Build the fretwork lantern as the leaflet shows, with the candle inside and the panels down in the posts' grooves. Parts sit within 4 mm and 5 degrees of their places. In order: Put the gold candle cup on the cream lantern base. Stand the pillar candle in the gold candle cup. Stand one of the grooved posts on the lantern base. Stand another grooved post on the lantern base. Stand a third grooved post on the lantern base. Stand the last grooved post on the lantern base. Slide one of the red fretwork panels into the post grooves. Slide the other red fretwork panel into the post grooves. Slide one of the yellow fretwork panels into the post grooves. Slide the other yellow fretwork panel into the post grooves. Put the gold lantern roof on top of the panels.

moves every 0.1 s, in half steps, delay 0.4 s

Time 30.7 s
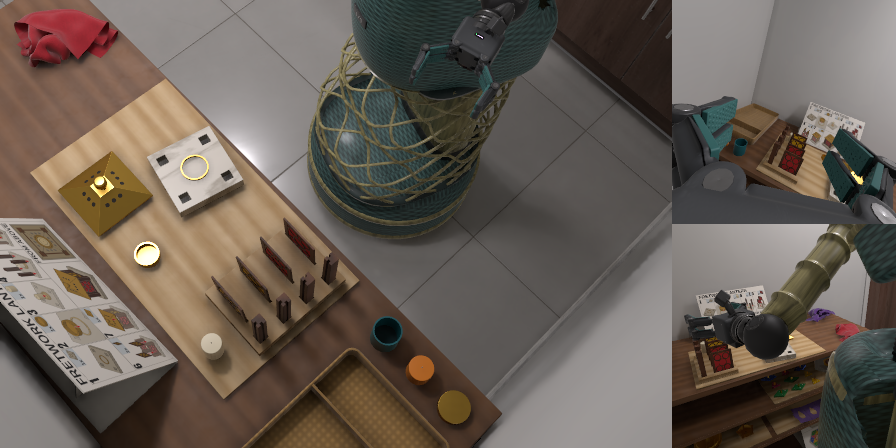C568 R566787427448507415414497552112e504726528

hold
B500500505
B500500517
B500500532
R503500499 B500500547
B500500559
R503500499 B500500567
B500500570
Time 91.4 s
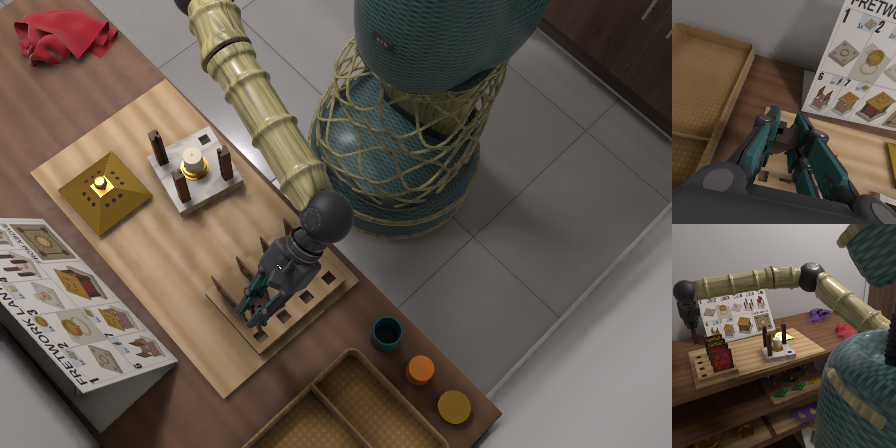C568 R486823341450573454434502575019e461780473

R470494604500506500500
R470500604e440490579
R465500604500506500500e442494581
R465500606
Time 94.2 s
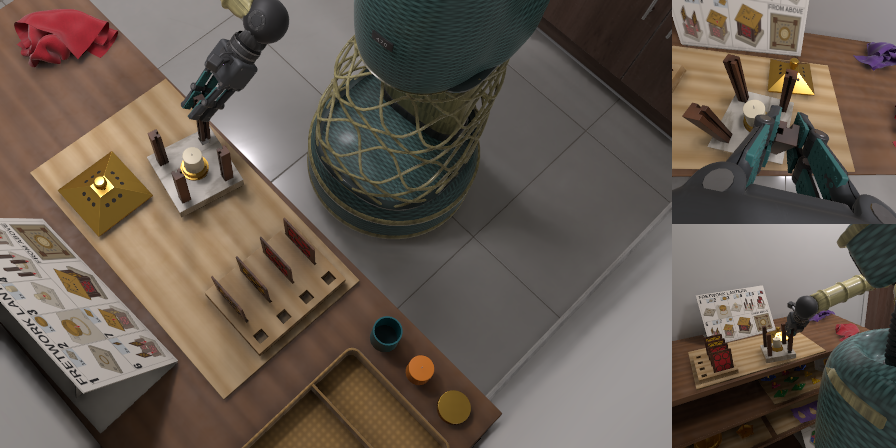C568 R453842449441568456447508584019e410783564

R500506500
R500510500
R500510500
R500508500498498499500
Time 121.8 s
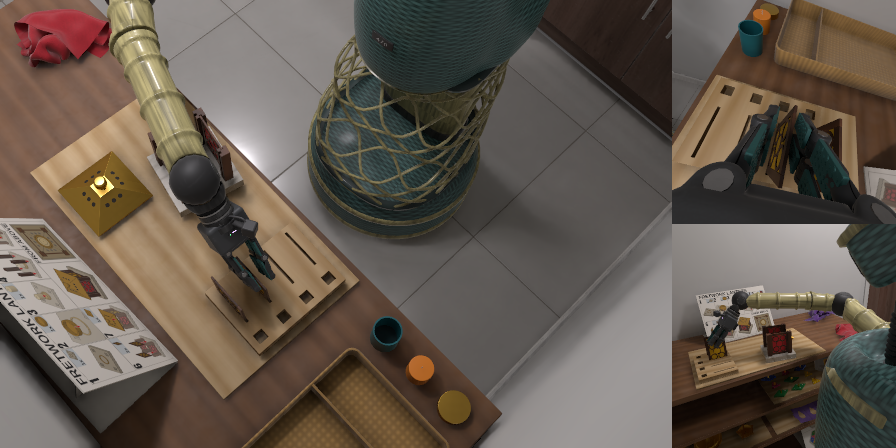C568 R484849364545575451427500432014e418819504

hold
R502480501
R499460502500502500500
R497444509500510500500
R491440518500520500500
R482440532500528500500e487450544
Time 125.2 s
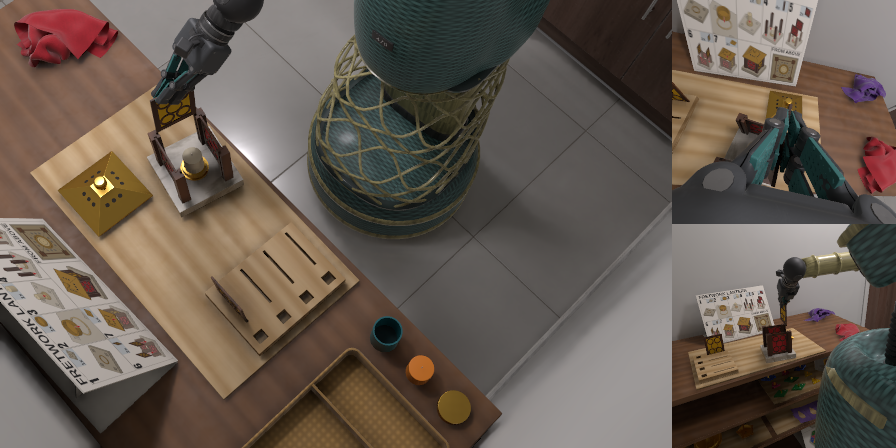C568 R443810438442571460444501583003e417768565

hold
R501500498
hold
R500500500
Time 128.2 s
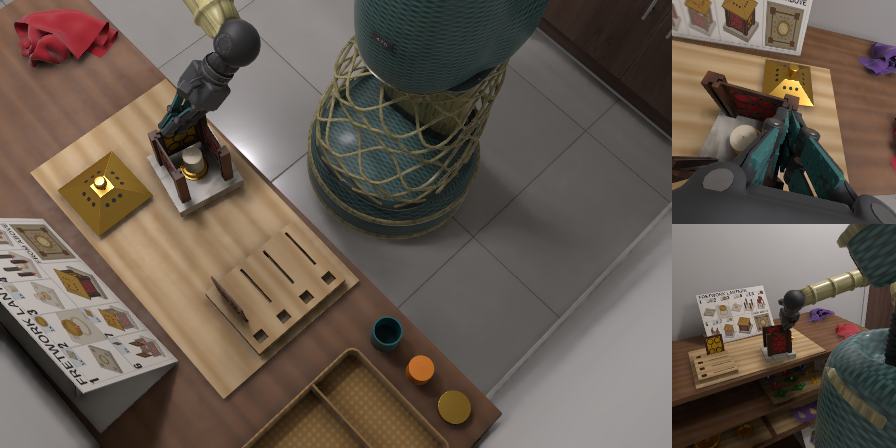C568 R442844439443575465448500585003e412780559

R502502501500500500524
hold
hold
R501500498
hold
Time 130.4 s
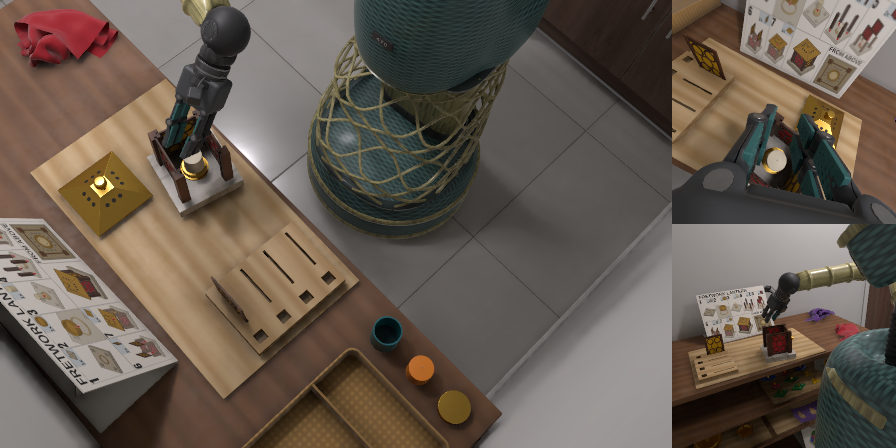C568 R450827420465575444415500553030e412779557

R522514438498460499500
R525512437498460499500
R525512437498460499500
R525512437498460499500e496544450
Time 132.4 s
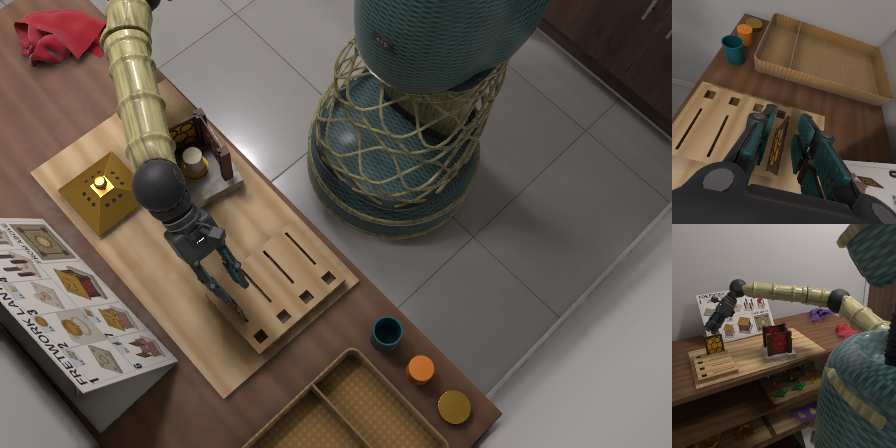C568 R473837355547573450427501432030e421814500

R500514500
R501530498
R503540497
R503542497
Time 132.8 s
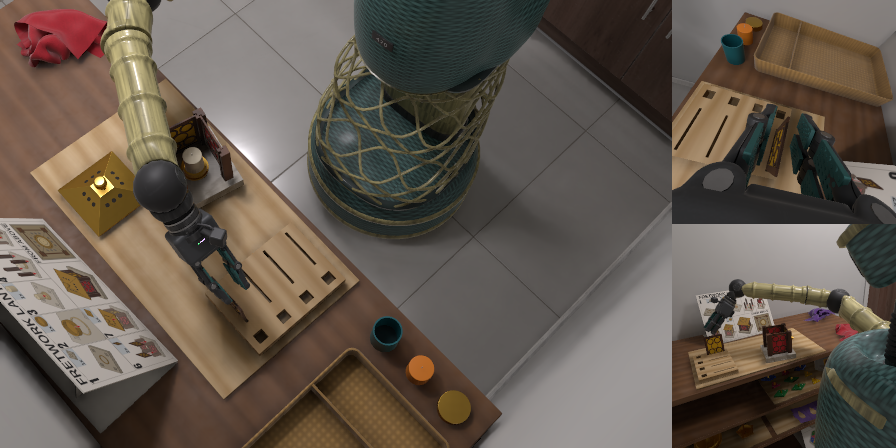C568 R473837355547573450427500432030e421814499

R505536498
R503528497
R503514499
hold
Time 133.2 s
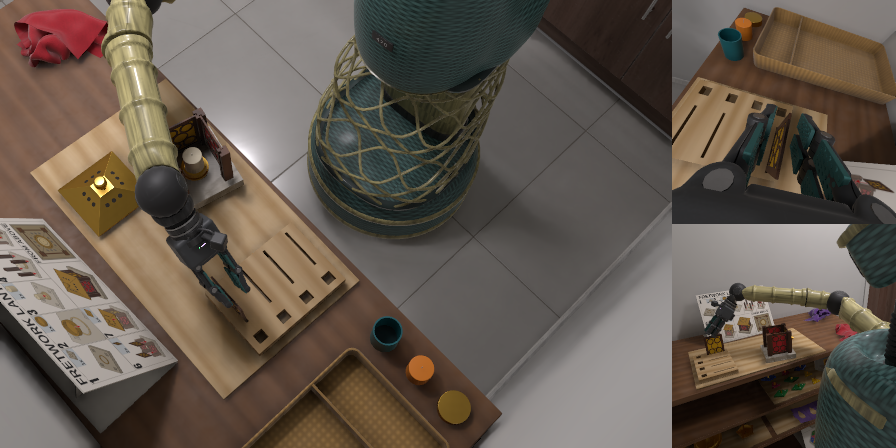C568 R473843354547573450427500432030e421817499

hold
R500500500500500500470
hold
hold
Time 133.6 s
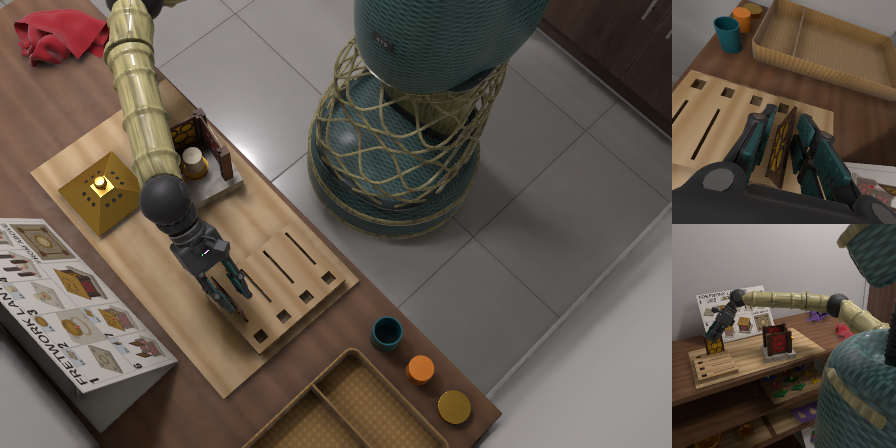C568 R474849354547573450427500432030e421820499

hold
hold
hold
hold
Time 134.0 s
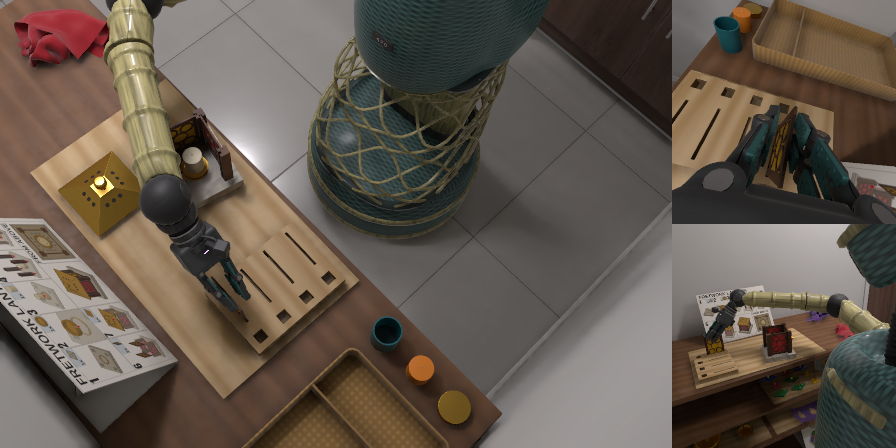C568 R473849354547573450427500432011e421820499

hold
R500480500
R500460500500502500500
R500448506499510502500
R498446512499520502500
R494446523498528499500
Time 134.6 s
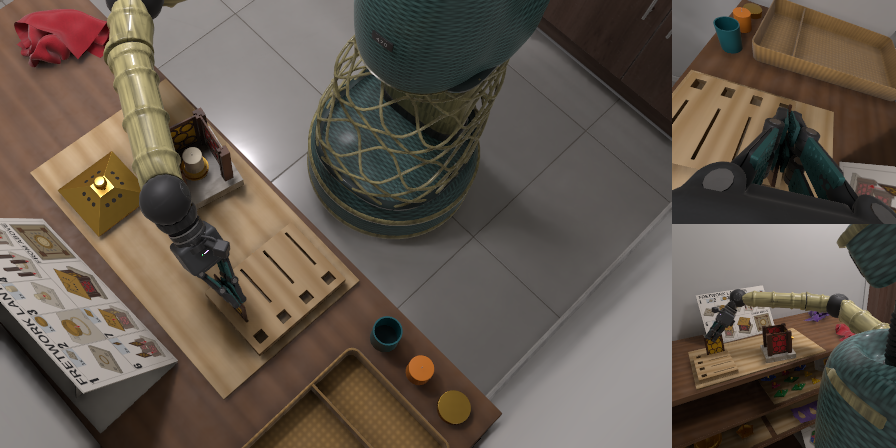C568 R473849354547573450427500432003e421820499

R490452535499534497500
R490460541498536499500
R491464543500536500500
R488468545500536500500
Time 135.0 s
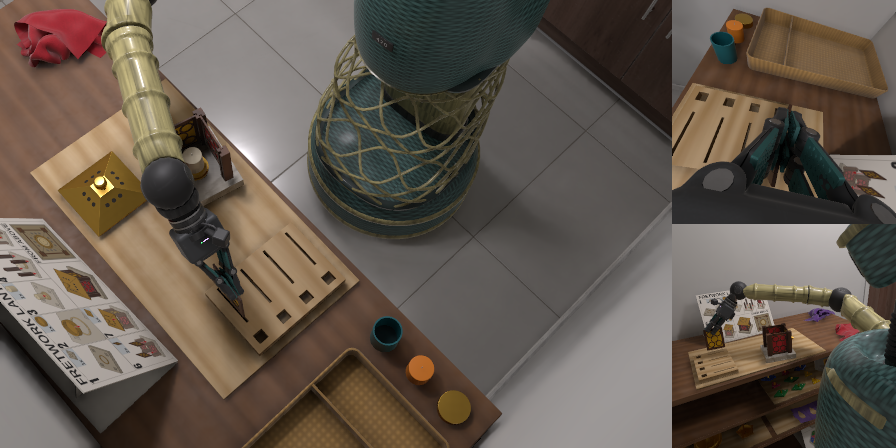C568 R473838356541573445420500440003e420813502

R486472546500538500500
R486474546500538500500e500442549
R488476547500538500500
R488478545500538500500
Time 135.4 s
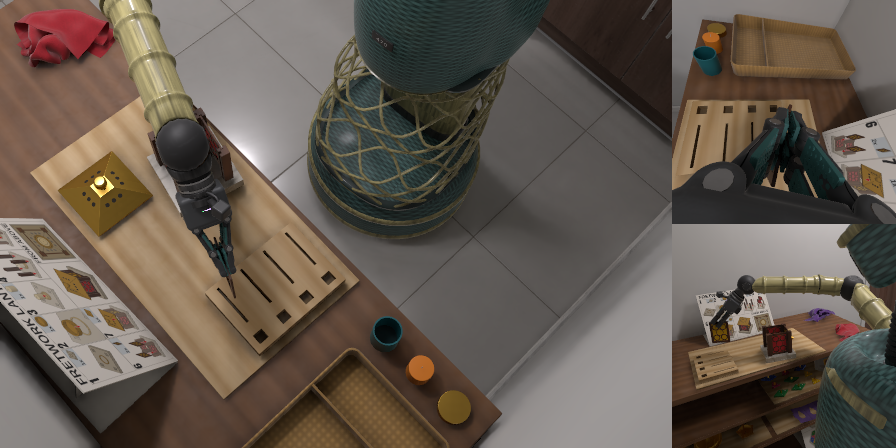C568 R471830364526572435407500463003e417799513

R487478544500538500500
R487480544500536500500
R488480545500538500500
R488482547502538501500
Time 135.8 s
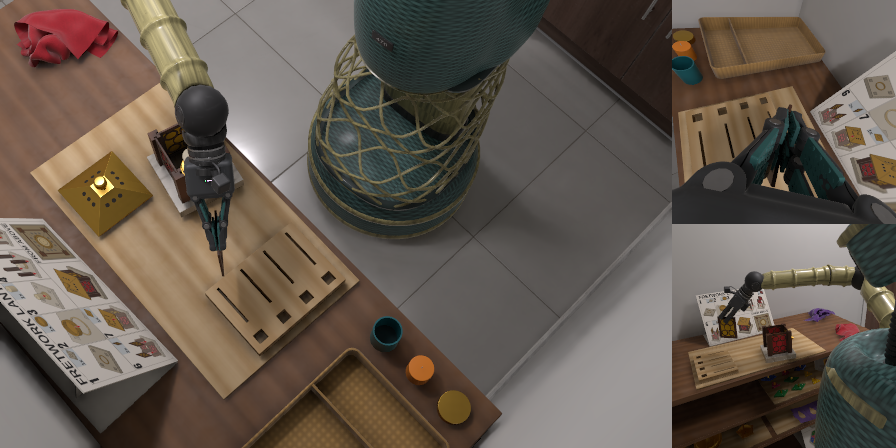C568 R468824374507571430400500491003e417786524

R490482547501538503500
R490482547499538502500
R488482547500538500500
R488482547502538501500
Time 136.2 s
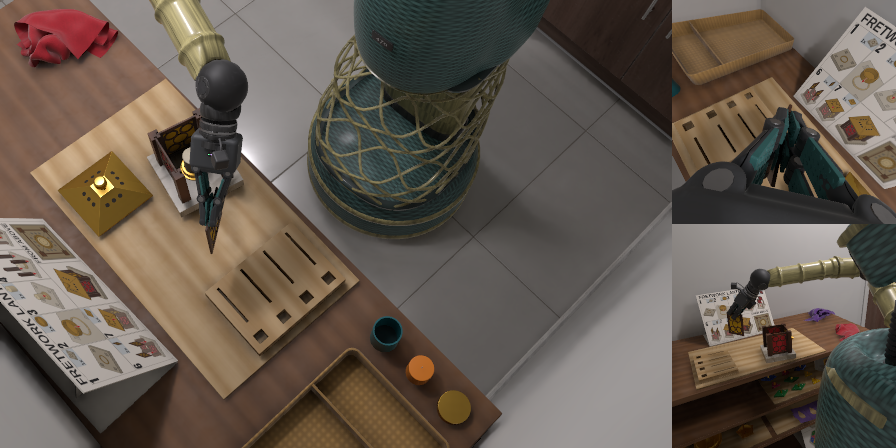C568 R465820384488570430402501518003e420776531

R489482549502538501500
R489482549499538502500
R488484553501538503500
R487484555502538501500
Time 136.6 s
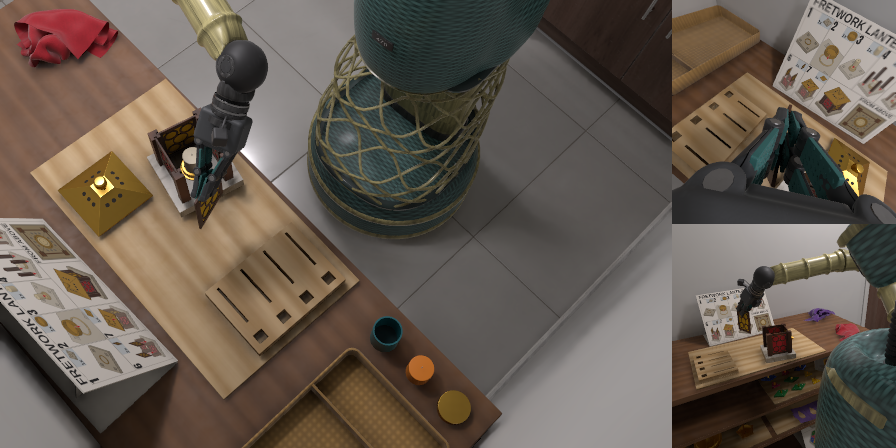C568 R462817395469570436410501545003e423767536

R489484555502536501500e518474510
R489488555502534501500e516478510
R488494551502530501500e512482508
R492502535502522501500
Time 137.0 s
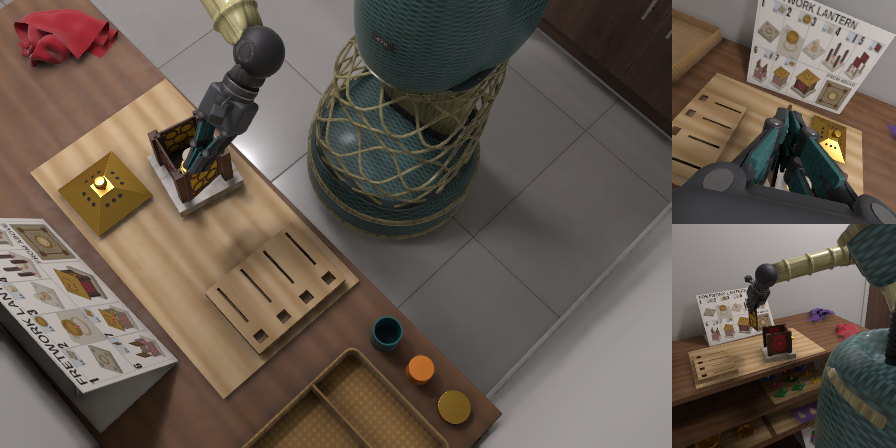C568 R459813406452569446426501567003e427759539

R496510518502514501500
R498514506
R502510501
hold
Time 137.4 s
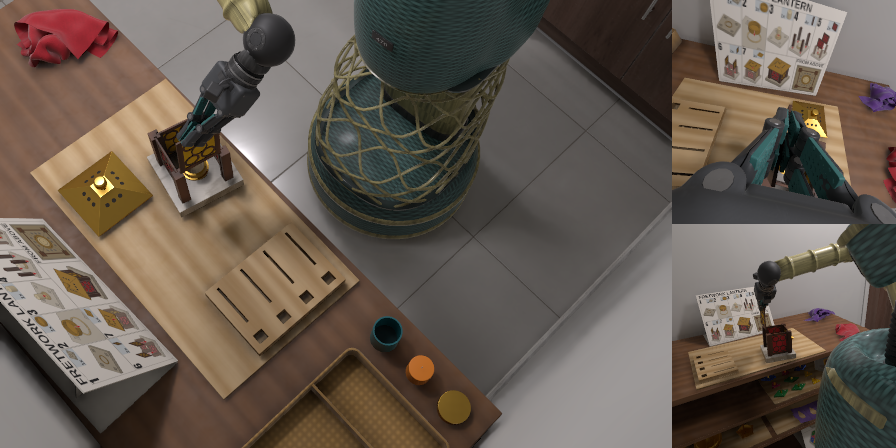C568 R457811417441569459443501582003e430754543

hold
hold
R498508499
R496516501498500499500
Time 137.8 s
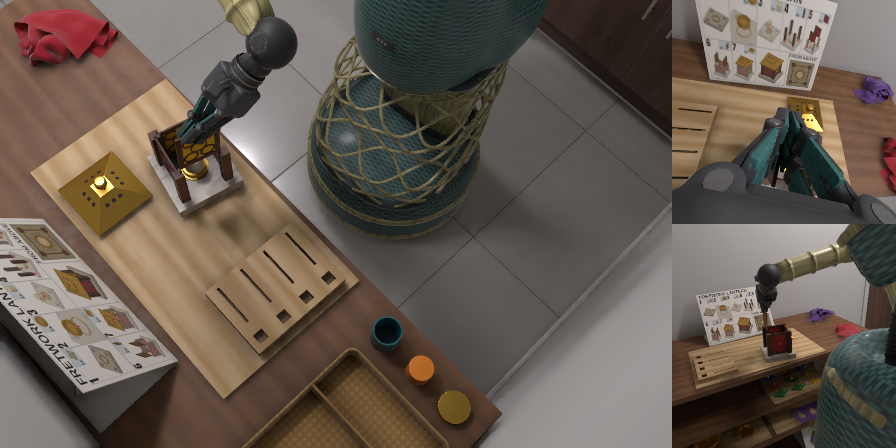C568 R456813418439569462447500585003e431754542

R496516501
R500512500
R506506502
R508504503
R502506501503500497500
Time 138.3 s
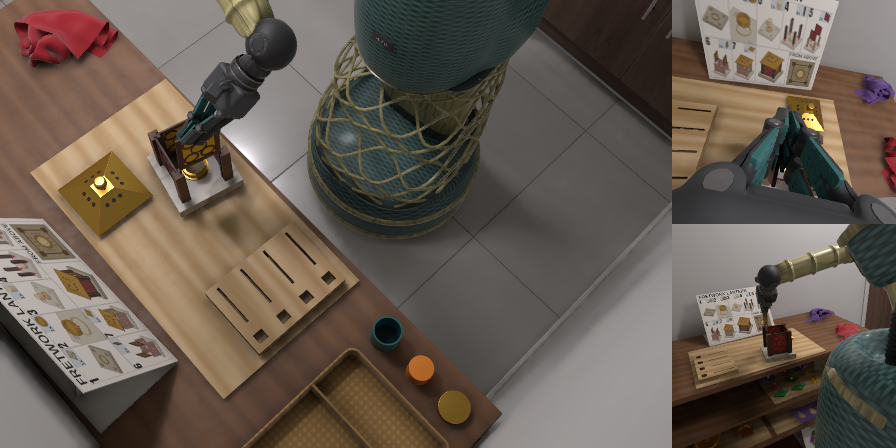C568 R456815418439569461447500585003e430755542

R496508499505500493500
R493510495505500493500
R493508495
R497504497501500498500
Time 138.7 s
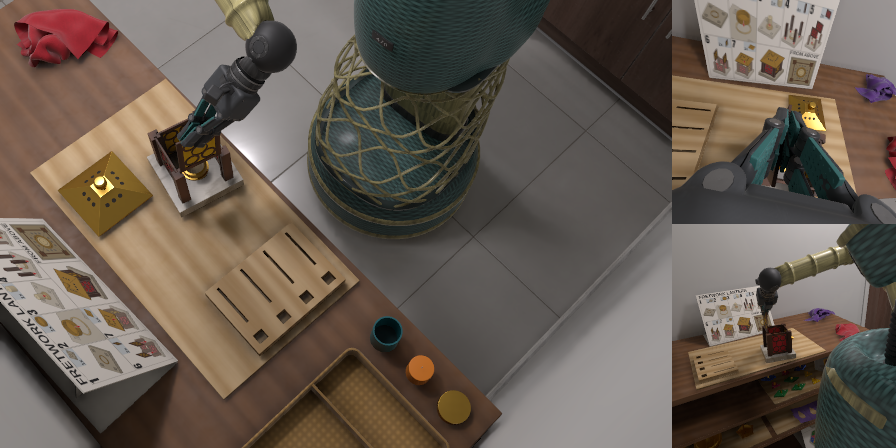C568 R456816419439569461447501585003e430755542

hold
hold
R500518500
R500538500
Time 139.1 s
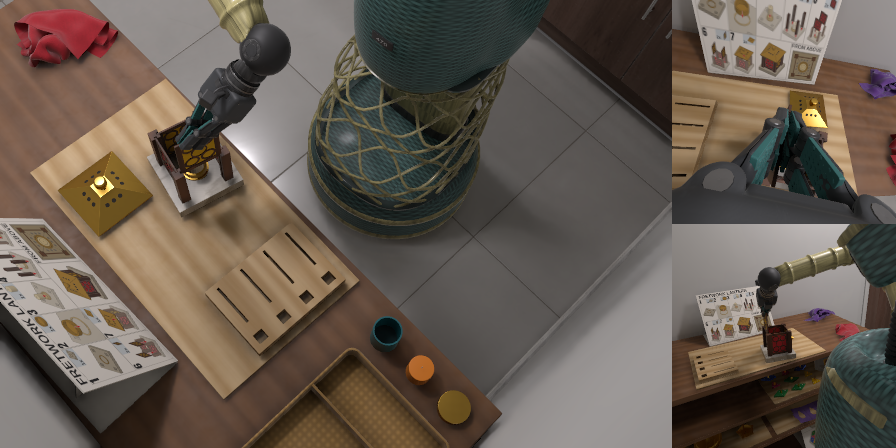C568 R455818418442573463447501585003e429756541

R500558500
R501570498
R503574499
R502572501
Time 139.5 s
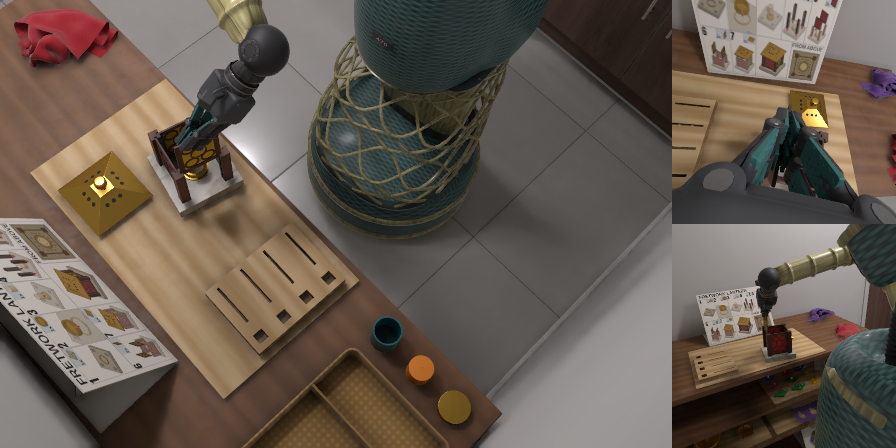C568 R455820418442573463447501585003e428757541

R502556501e487528483
R502540501
R500524500
R502516501
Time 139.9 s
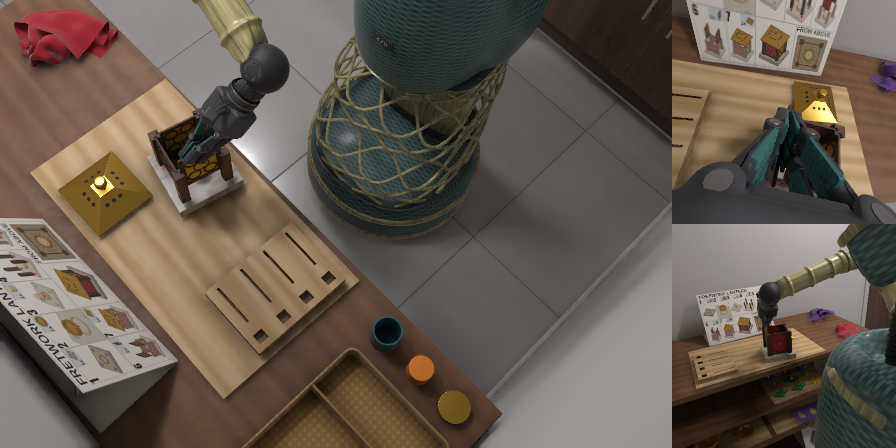C568 R455834418442573463447501585003e426762537

hold
R500502500
hold
hold
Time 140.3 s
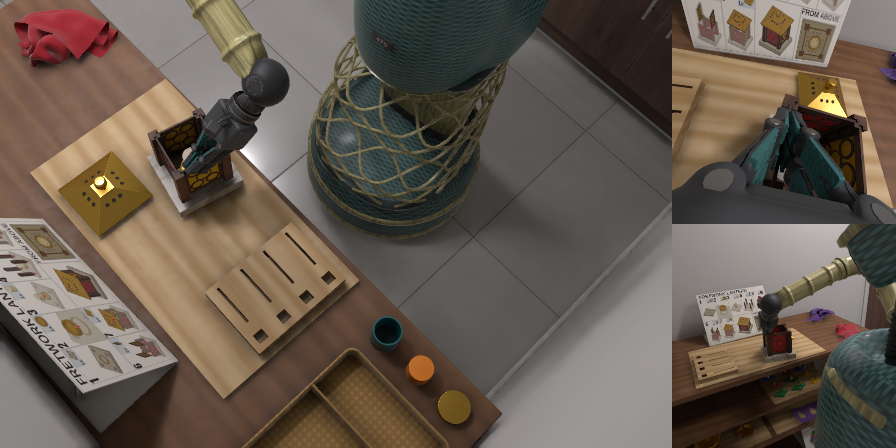C568 R455843418442573463447501585003e424766534

R501502498500500500524
hold
hold
R500498500
hold
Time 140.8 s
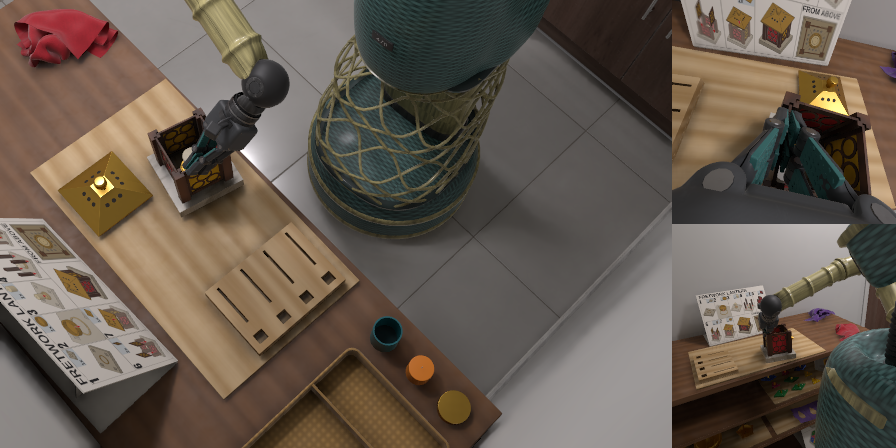C568 R455844418443573463447501585003e424766534

hold
hold
hold
R504482501
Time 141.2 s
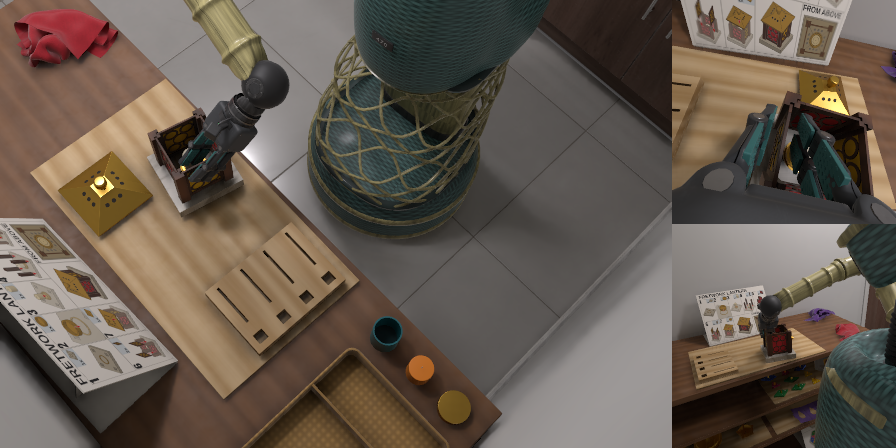C568 R455845418443573463447501585030e424766534

R501460503500500500524
R488442504500494500500
R467438503502486501500
R436454501503478499500
R413482499501474498500
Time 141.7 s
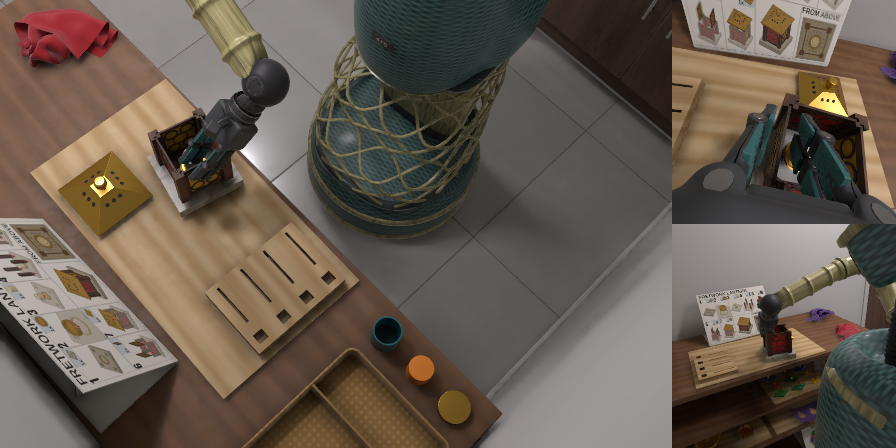C568 R455842418443573463447501585030e425766534

R401502497501472498500
R401514497501472498500
R403520498501470498500
R405526498500470500500e464562559
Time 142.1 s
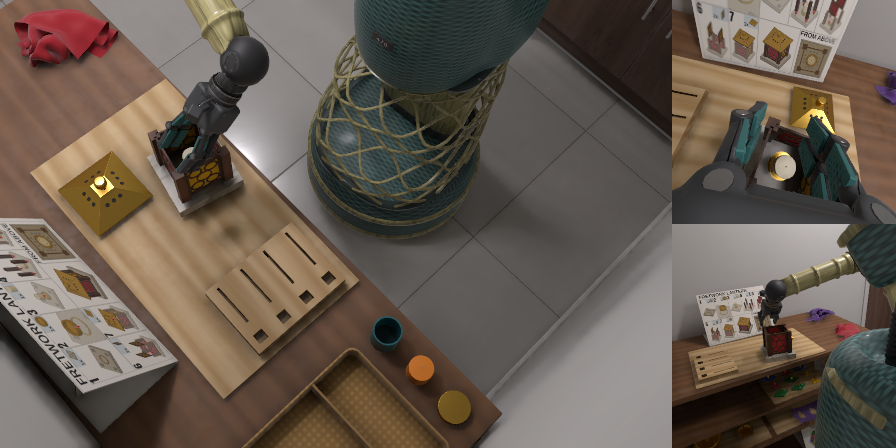C568 R446831418448574457437500578054e422764545

R405534498500470500500e468564548
R411542498502472501500
R429548498500476500500
R450548497500482500500
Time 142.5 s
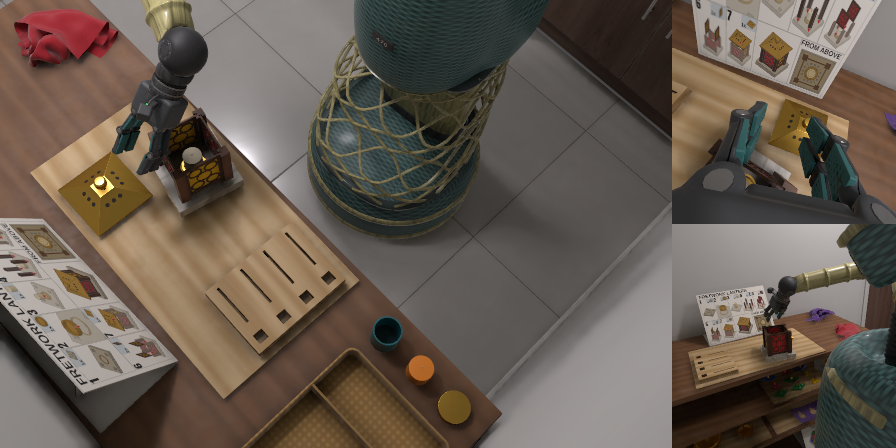C568 R425834418459575448422500563054e414775560

R473546499500488500500
R490536499500490500500
R497518501
hold
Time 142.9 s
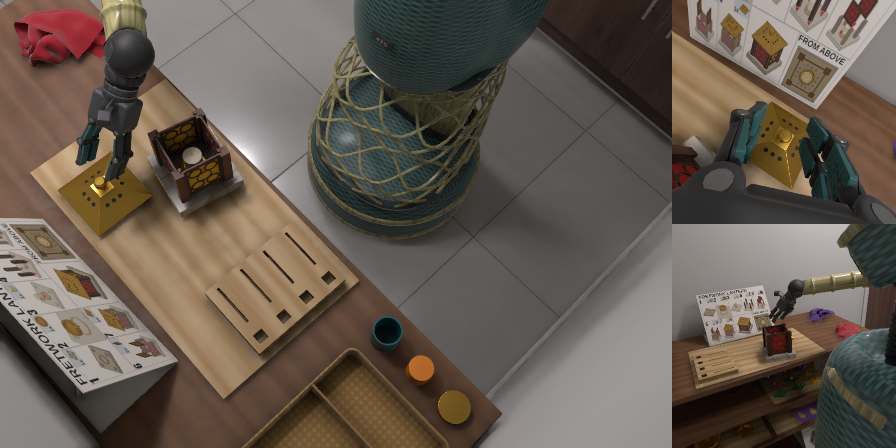C568 R407843417469575442412500547054e408787568

hold
R501500498
R501500496
R503500499
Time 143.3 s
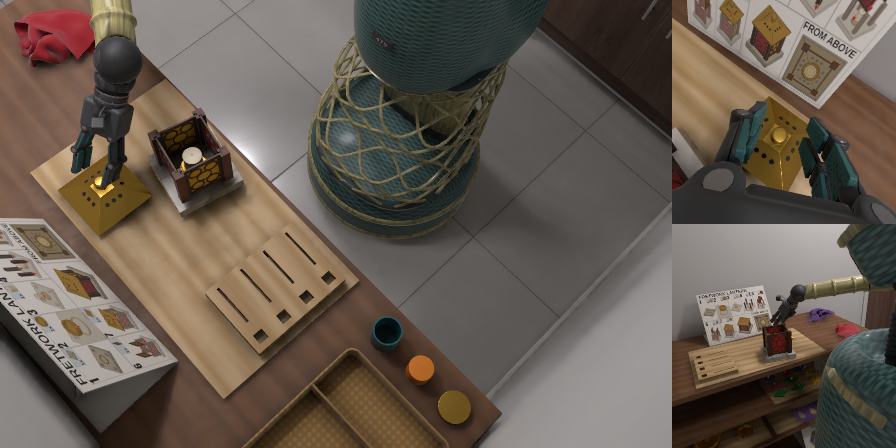C568 R404849417473575440409500542054e407791570

R501506498
R498516493
R496526488
R493532489498500499500
R494530492
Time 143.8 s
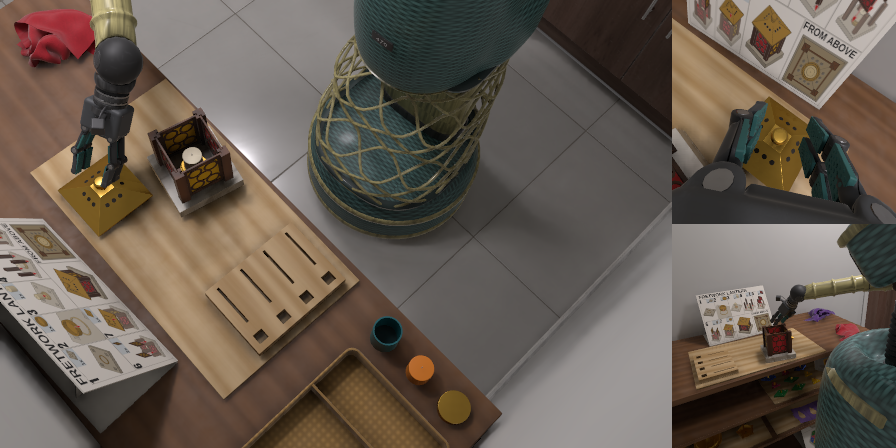C568 R405849417473575440409500542054e407791570

R496524492
R500516494
hold
hold
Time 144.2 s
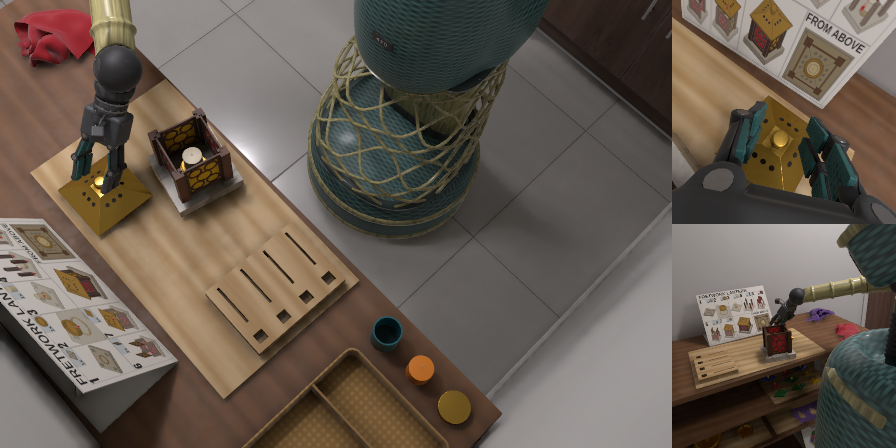C568 R403855415473575440409500542054e406793568

R502498501500500500460
hold
hold
hold
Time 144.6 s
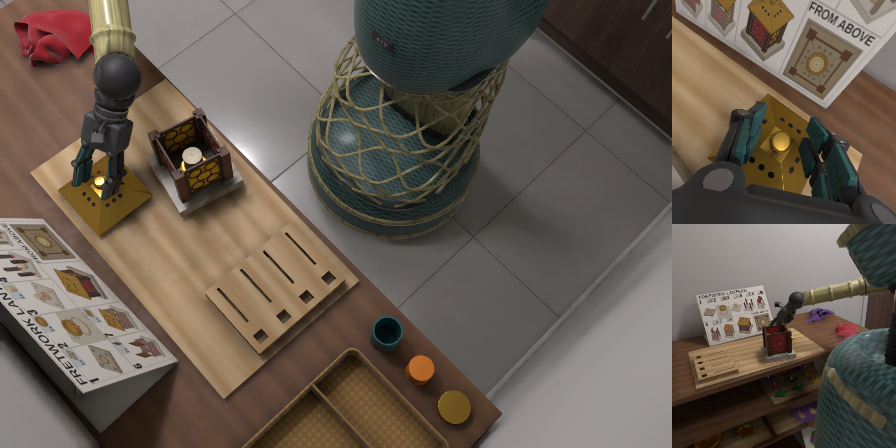C568 R403858414473575440409501542054e406795566

hold
hold
hold
hold
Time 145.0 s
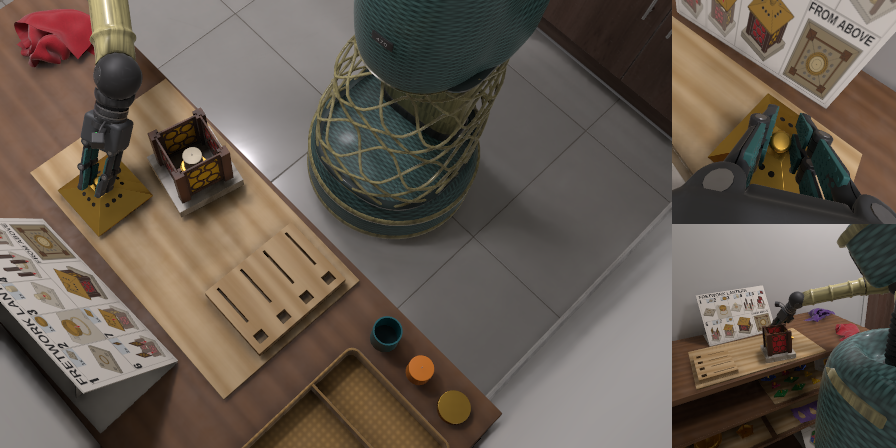C568 R403858414473575440409501542025e406795566

R501480498
R503458499500502500500
R506430502500504500500
R511410504502506501500e511468506
R520398505502506501500
R528400506500506500500
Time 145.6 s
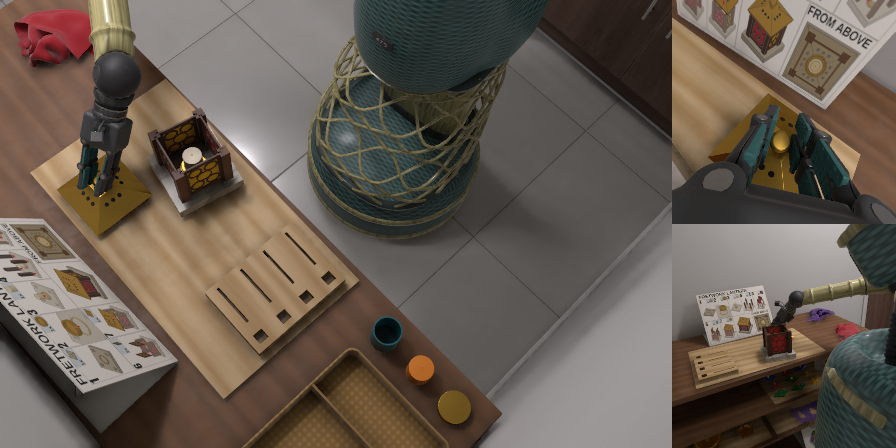C568 R403856414473575440409501542024e406794566

R539404510500508500500
R552410514500508500500
R568424518500508500500
R579436522502508501500
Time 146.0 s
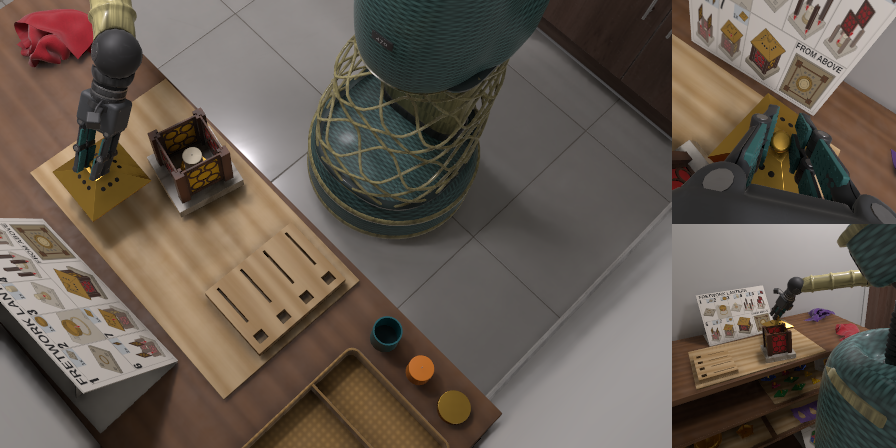C568 R406837415470575441411500545024e408787567

R589452525502508501500
R596466528502508501500e520464498
R598480528500508500500
R597492526500506500500
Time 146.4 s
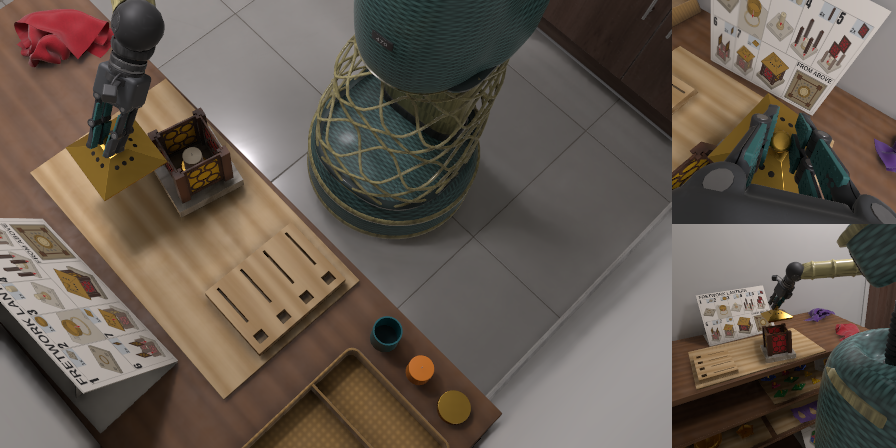C568 R418820419467575443414501551024e412777569

R583514523502506501500
R564532518
R535538510501502498500
R514530503501502498500
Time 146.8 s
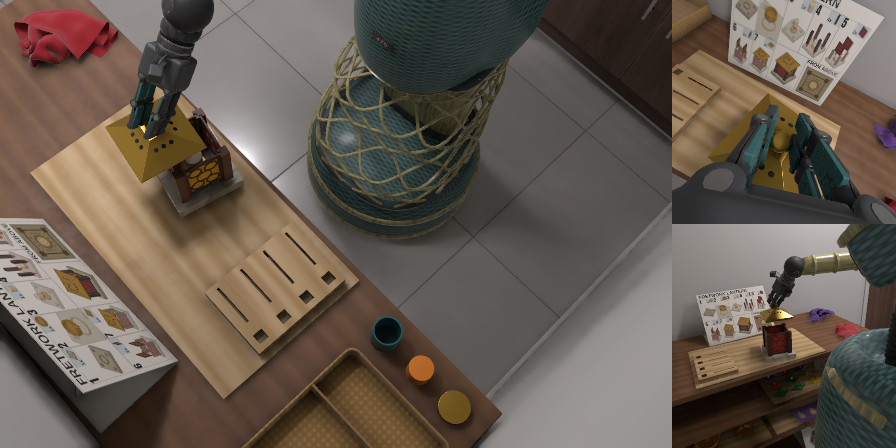C568 R438813424463575445417500556024e417769569

R504520501
R503508499
hold
hold
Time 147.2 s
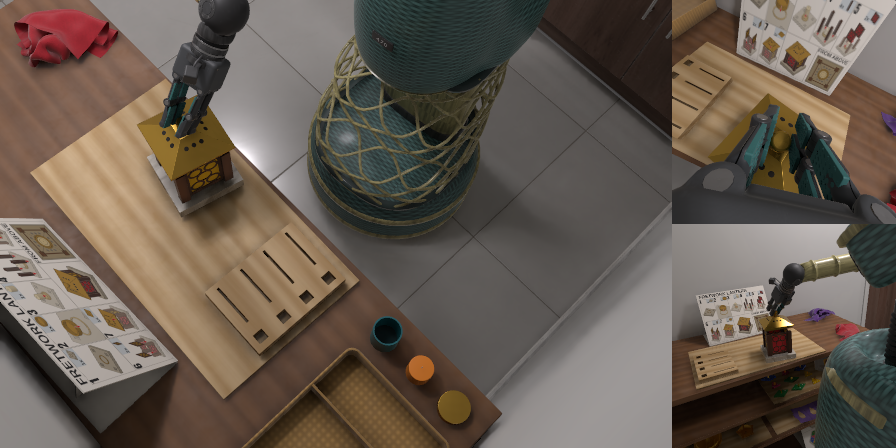C568 R449819428462575446418500558024e419765566

hold
hold
R499500504498502499500
R496504505
R497506503
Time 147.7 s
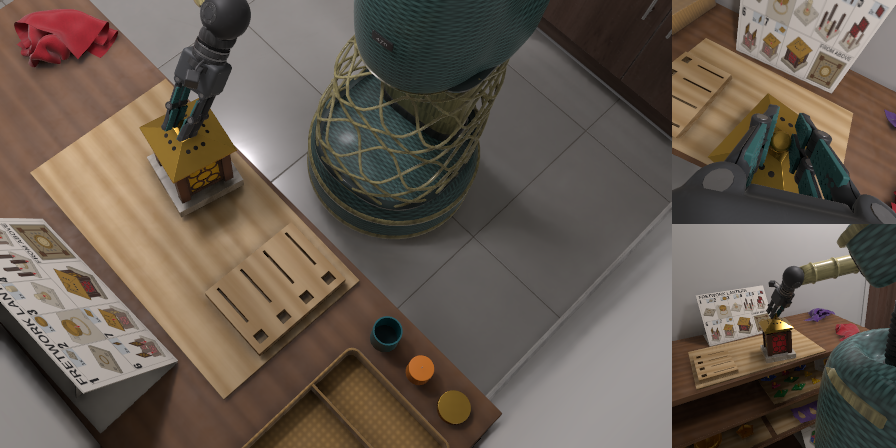C568 R449821427462576447419500558024e419766565

R500508500
R502510501
R504510501
R502510501
R502510501
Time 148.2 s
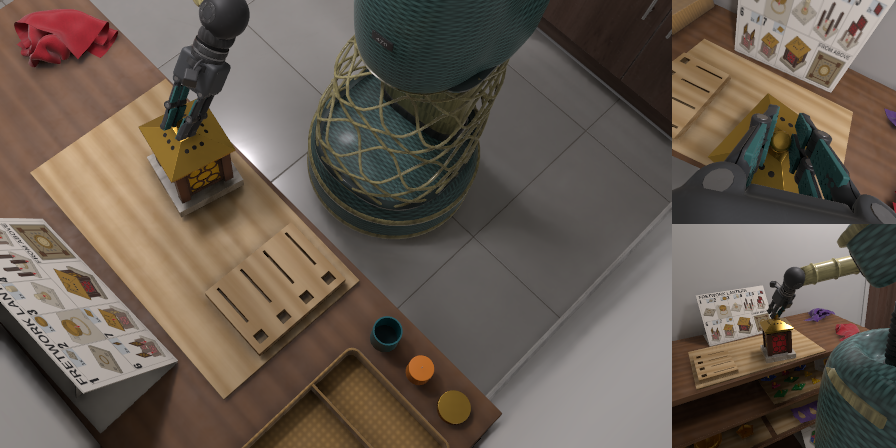C568 R448822428462575446419501559024e418767566

R502508501
hold
hold
hold
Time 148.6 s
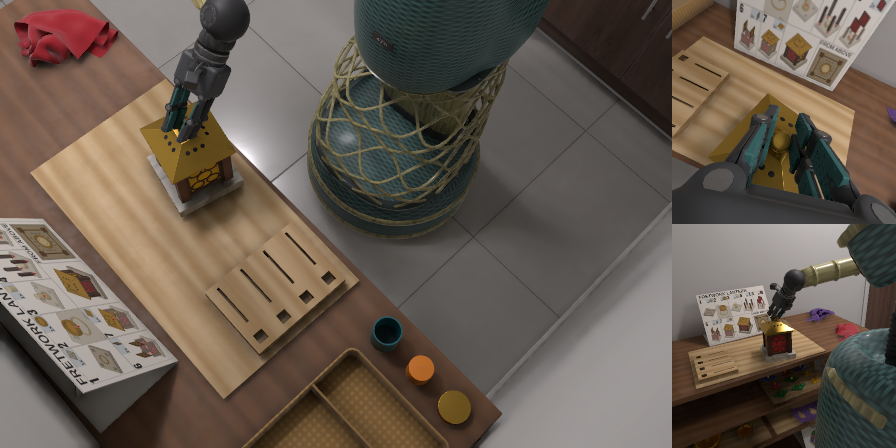C568 R448825428462575447419501559024e418767566

R501498498500500500529
hold
hold
hold
hold
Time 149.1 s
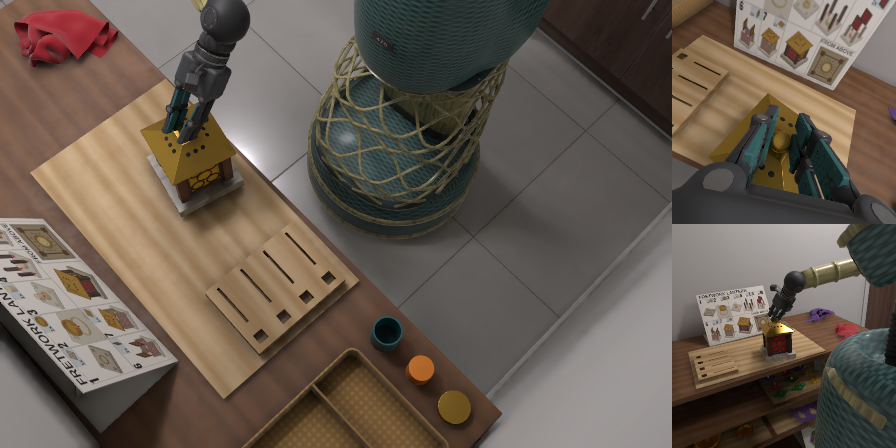C568 R449826428462575447419501559024e418768566

hold
R503492503
R507474509
R514452520500500500540
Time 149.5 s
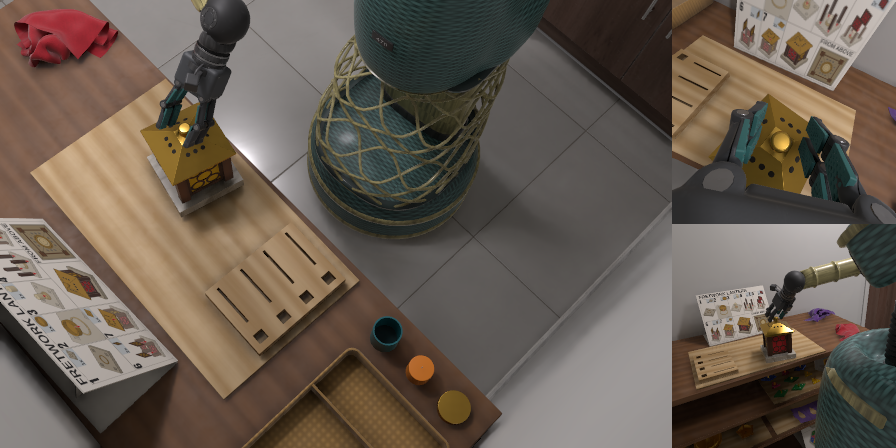C568 R448826428462575446419501559054e418767566

R522434533500500500540e510484533
R531430549500500500540
R537436564500500500531
R539446569
R537458564
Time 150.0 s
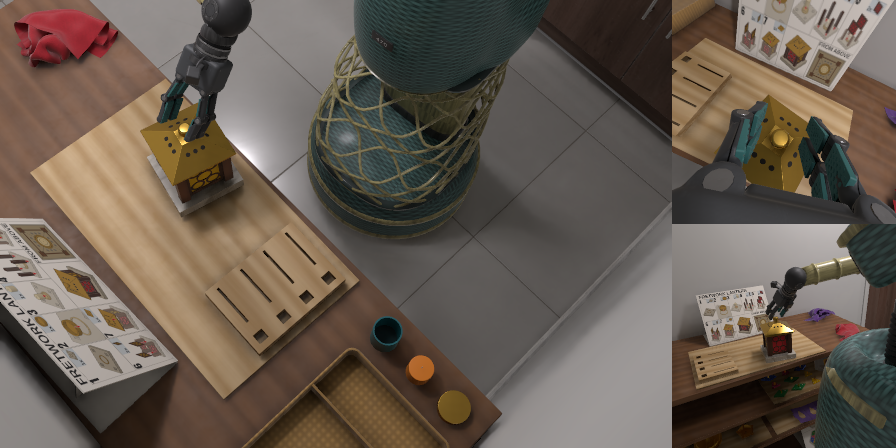C568 R450820430462575446419501559054e419765568

R530470553
R522478540
R513488524
R506496508
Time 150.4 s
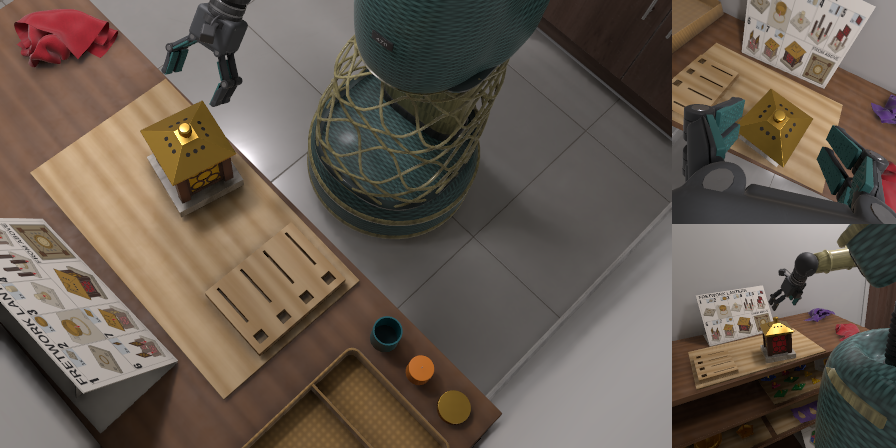C568 R457807443462575446419501559100e422762579

hold
hold
hold
hold
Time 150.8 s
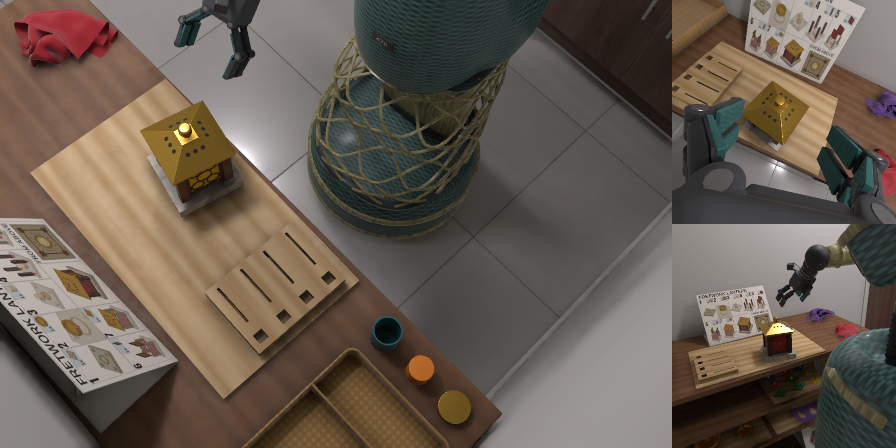C568 R462802452462575446419501559100e423761586

hold
hold
hold
hold
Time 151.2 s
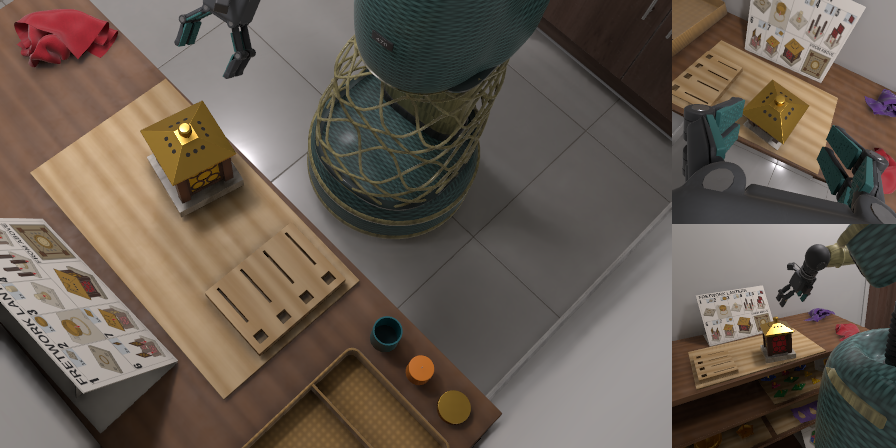C568 R462802452462575446419501559100e424761586

hold
hold
hold
hold
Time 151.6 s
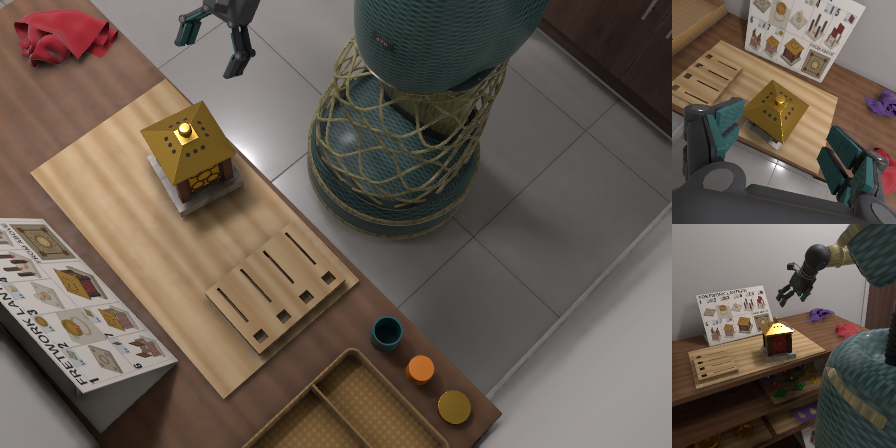C568 R462802452462575446419501559100e424761586

hold
